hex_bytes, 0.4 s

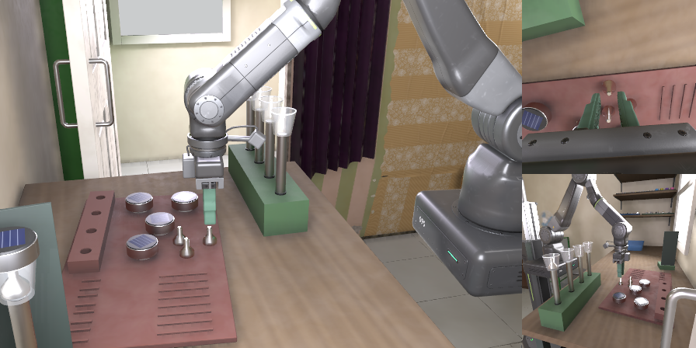R -87 456 886, 0 100 0, 13 0 -99, 24. Camera 527, 1 39 92, 100 -1 0

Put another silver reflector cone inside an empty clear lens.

8027FF86F800800800C6F
